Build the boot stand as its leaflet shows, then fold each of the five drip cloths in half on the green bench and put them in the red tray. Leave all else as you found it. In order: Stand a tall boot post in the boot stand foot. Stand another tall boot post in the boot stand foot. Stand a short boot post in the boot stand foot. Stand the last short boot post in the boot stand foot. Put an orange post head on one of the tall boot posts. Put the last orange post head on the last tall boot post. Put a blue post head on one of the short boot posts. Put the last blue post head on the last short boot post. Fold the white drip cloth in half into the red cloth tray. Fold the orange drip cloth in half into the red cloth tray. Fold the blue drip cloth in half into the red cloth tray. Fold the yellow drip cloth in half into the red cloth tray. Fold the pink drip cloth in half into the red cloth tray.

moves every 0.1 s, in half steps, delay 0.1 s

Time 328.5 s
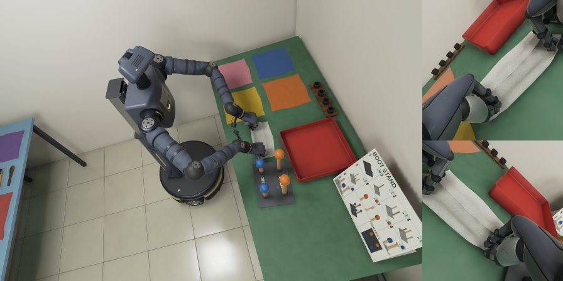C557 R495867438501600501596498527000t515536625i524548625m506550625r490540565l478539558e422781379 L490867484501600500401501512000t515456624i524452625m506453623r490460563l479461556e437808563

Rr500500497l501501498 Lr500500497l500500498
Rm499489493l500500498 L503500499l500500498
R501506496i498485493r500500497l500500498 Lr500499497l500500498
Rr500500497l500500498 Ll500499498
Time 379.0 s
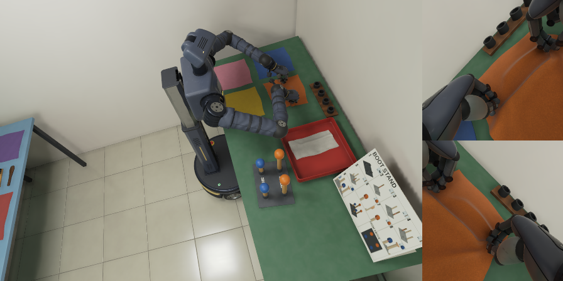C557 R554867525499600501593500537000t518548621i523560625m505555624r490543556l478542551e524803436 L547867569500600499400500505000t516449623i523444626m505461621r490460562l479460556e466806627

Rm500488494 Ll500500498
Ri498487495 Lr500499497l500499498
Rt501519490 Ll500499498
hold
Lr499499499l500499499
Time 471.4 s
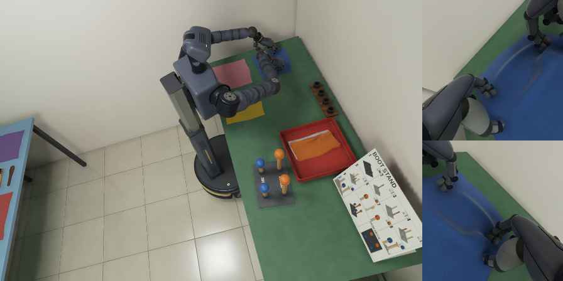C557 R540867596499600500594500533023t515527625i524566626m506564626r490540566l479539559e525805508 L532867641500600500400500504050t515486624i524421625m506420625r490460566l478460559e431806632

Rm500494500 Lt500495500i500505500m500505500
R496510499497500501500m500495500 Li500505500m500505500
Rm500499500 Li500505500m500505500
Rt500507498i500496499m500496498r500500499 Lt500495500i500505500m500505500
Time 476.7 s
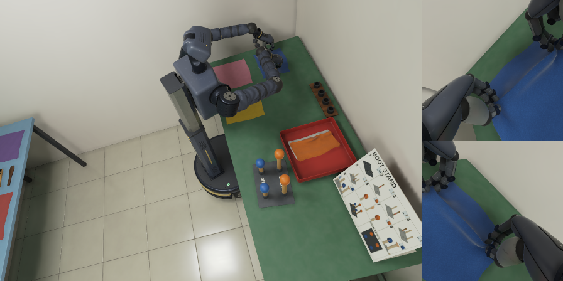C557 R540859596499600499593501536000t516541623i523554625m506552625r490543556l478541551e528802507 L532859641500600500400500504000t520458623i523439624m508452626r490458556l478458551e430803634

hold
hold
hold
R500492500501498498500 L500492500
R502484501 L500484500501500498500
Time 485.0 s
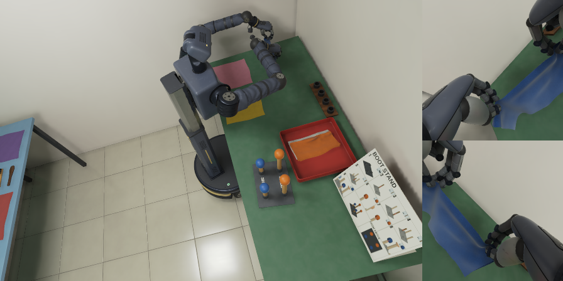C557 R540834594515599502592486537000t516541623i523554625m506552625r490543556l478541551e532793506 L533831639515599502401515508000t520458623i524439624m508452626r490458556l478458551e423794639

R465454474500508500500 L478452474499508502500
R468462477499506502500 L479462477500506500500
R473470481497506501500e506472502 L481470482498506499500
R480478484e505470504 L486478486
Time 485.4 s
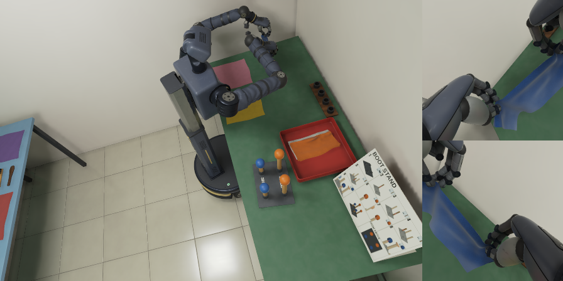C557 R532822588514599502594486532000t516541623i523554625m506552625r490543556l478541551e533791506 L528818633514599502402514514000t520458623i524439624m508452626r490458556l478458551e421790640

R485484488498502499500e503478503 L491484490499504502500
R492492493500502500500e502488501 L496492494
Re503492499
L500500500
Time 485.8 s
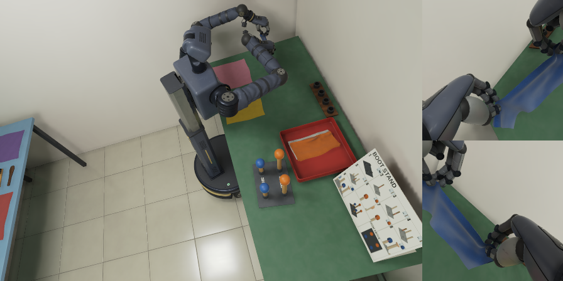C557 R529818586514599501595486530000t516541623i523554625m506552625r490543556l478541551e534786506 L526815631513599501402513516000t520458623i524439624m508452626r490458556l478458551e419789640

hold
hold
hold
hold
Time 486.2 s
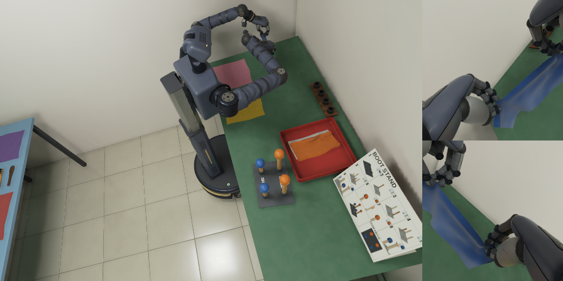C557 R529818586514599501595486529000t516541623i523554625m506552625r490543556l478541551e534785506 L526815631513599501402513516000t520458623i524439624m508452626r490458556l478458551e419789640

hold
B500500498
B500500493
B500500484
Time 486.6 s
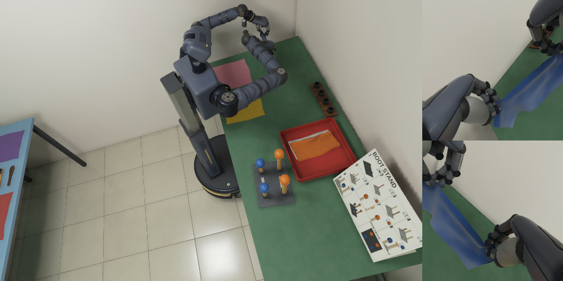C557 R529818586514599501595486529000t516541623i523554625m506552625r490543556l478541551e534785506 L526815631513599501402513517000t520458623i524439624m508452626r490458556l478458551e420789640

B500500475
R503500497 B500500466
L503500497 B500500458
R501500496 B500500450
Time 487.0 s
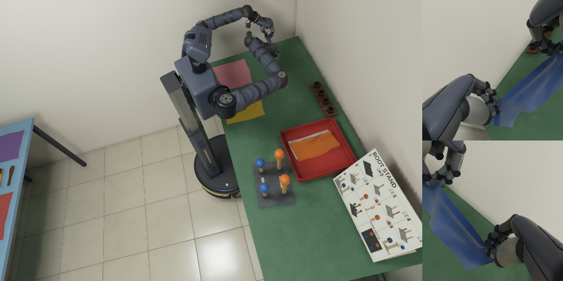C557 R533818580514599500596486524000t516541623i523554625m506552625r490543556l478541551e534785499 L533815625513599500403513522000t520458623i524439624m508452626r490458556l478458551e429789640

B500500443
L501498498 B500500437
B500500432
B500500427
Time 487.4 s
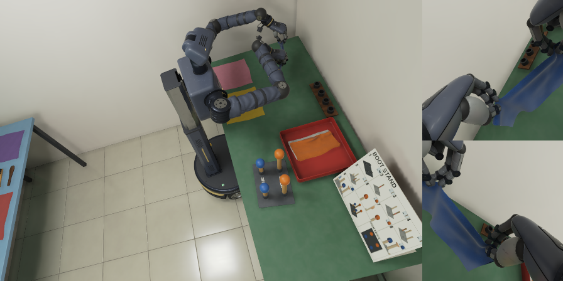C557 R544818562514599498599486509000t516541623i523554625m506552625r490543556l478541551e532785480 L551815607513599498408513536000t520458623i524439624m508452626r490458556l478458551e452789637

R501500498 B500500423
L501498498 B500500419
B500500417
R499500497 L499500497 B500500416
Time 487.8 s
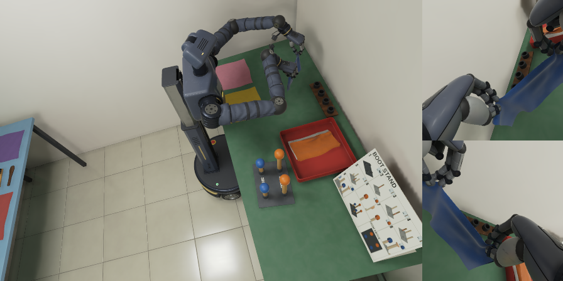C557 R556818530513599494598486484000t516541623i523554625m506552625r490543556l478541551e524785456 L573815571512599495420513558000t520458623i524439624m508452626r490458556l478458551e482789627

B500500416
B500500417
R498498499 B500500419
B500500422
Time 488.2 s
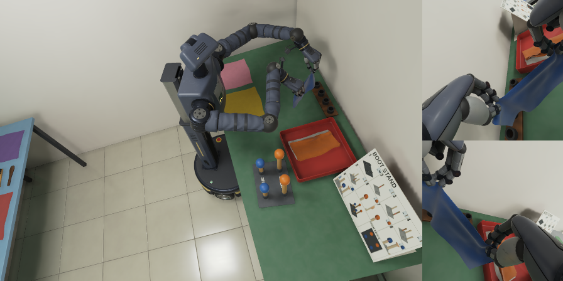C557 R558818496511599491591486460000t516541623i523554625m506552625r490543556l478541551e510785432 L585815532511599492437513576000t520458623i524439624m508452626r490458556l478458551e511789609

B500500426
B500500430
L499498502 B500500435
R499500502 B500500442
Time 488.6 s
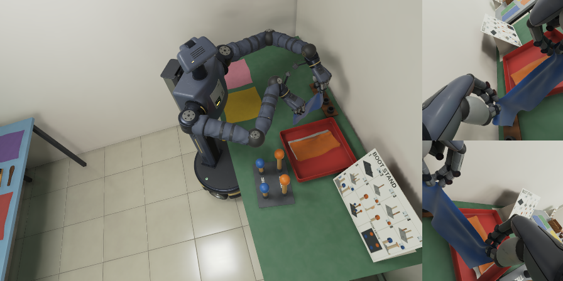C557 R554818466509599489580486441000t516541623i523554625m506552625r490543556l478541551e492785415 L588815495509599490455513588000t520458623i524439624m508452626r490458556l478458551e533789587

B500500449
B500500457
L501500503 B500500465
R499500502 L500500504 B500500473
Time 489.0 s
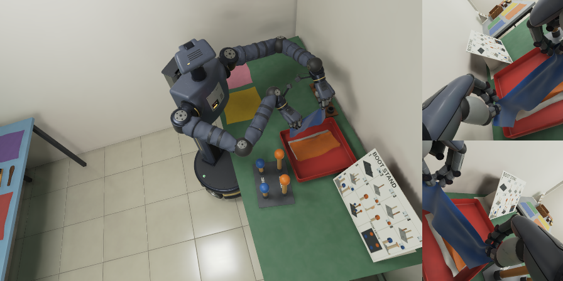C557 R547818448507599488571486430000t516541623i523554625m506552625r490543556l478541551e478785405 L585815472507599489468513594000t520458623i524439624m508452626r490458556l478458551e545789569

B500500481
B500500491
R501498503 L501498503
hold
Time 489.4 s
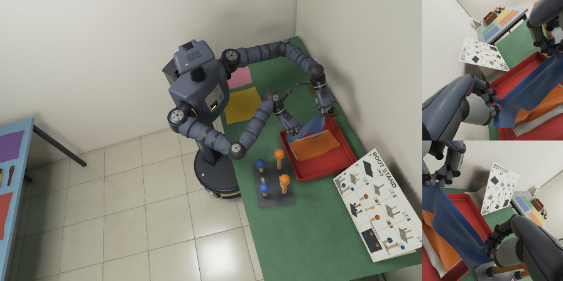C557 R543818439506599487565486425000t516541623i523554625m506552625r490543556l478541551e472785402 L583815460506599488475513596000t520458623i524439624m508452626r490458556l478458551e548789562

hold
R498500499 L500500500
hold
hold
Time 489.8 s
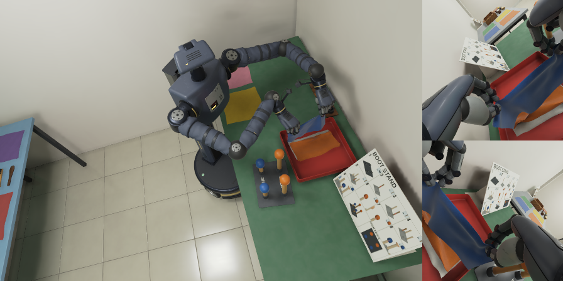C557 R543818440506599487565486426000t516541623i523554625m506552625r490543556l478541551e472785403 L583814461506599488475513596000t520458623i524439624m508452626r490458556l478458551e548789562

hold
hold
hold
hold
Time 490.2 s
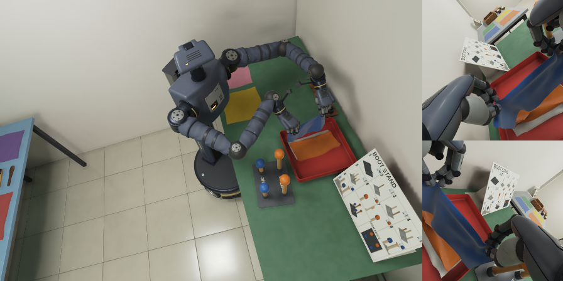C557 R543818440506599487565486426000t516541623i523554625m506552625r490543556l478541551e472785403 L583815461506599488475513596000t520458623i524439624m508452626r490458556l478458551e548789562

hold
hold
hold
hold
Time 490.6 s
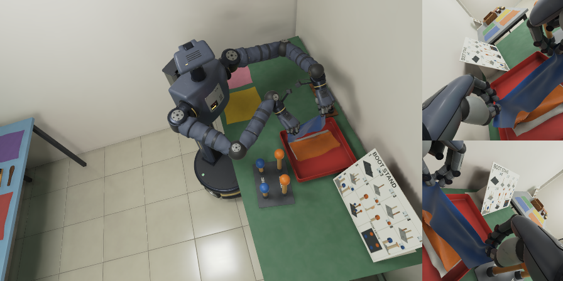C557 R543818440506599487565486426000t516541623i523554625m506552625r490543556l478541551e472785403 L583815461506599488475513596000t520458623i524439624m508452626r490458556l478458551e548789562

hold
hold
hold
R501502496 L502502494
R504504491498502499500e500488496 L505504487498502499500
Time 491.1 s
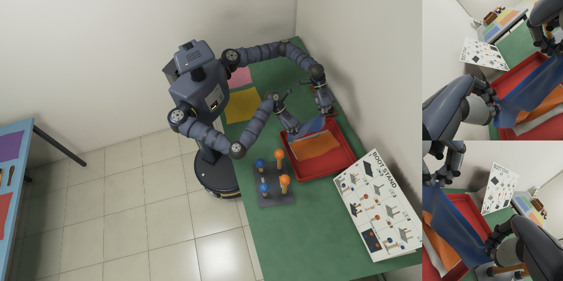C557 R543818440506599487565486426000t516541623i523554625m506552625r490543556l478541551e472785403 L583815461506599488475513596000t520458623i524439624m508452626r490458556l478458551e548789562

R506506483496504499500e498482493 L508506478496504499500
R509508476496504499500e498482493 L512508473496504499500
R511512472496506499500e497490492 L517510466496506499500
R514512469495506496500 L518512458495506496500
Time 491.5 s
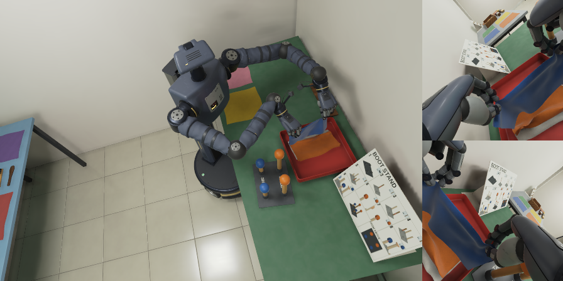C557 R544819436507599485564484424000t516541623i523554625m506552625r490543556l478541551e472783402 L585816457507599486477515596000t520458623i524439624m508452626r490458556l478458551e549790558

R515512465495508496500 L520514454493506495500
R515514465494508498500 L521514455493506497500
R516514463494508498500 L521514455494506498500
R515514465494506498500 L520514454494506498500
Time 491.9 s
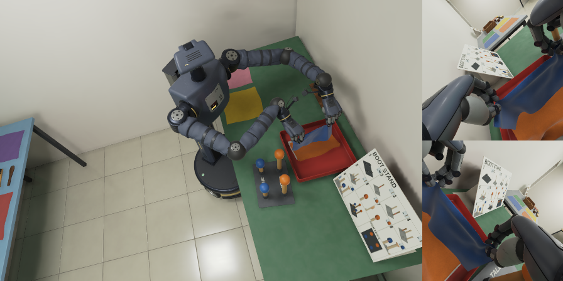C557 R548823428508598481558480421000t516541623i523554625m506552625r490543556l478541551e472783401 L590819446508598481483520597000t520458623i524439624m508452626r490458556l478458551e550793550

R515514465494506498500 L520514454493508497500
R515514465493508497500 L521514455493508495500
R515514465493508497500 L521514455493506495500
R517516466494506498500 L521512455493506497500
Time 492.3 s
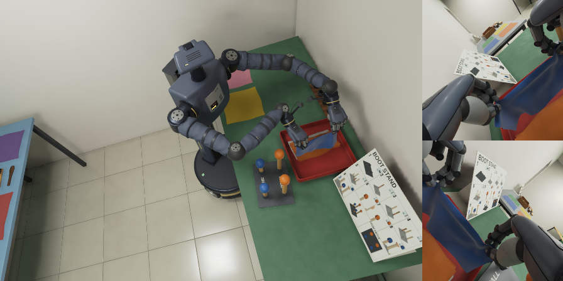C557 R552826420508597476554475419000t516541623i523554625m506552625r490543556l478541551e471784401 L594822436509597477489524596000t520458623i524439624m508452626r490458556l478458551e551795539

R517516466494506498500 L519514456494506498500
R515514465493508497500 L520514454494506498500
R515518467493508497500 L519518456493508497500
R514522469493506497500e500504504 L517522460493506497500
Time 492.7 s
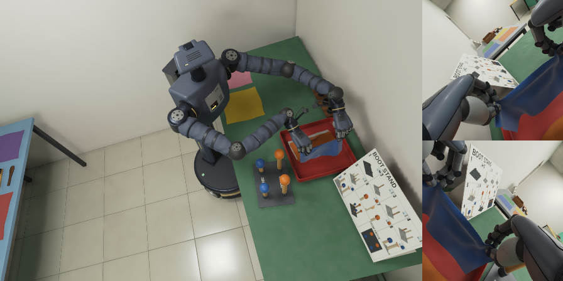C557 R556829413508595471549471418000t516541623i523554625m506552625r490543556l478541551e472785402 L598826426508596472494529596000t520458623i524439624m508452626r490458556l478458551e550797527

R510532474494504498500 L515530467493504497500
R506536483494504498500 L509538476494504498500
R501542498496504499500 L503542493496504499500
R497538514 L498538510
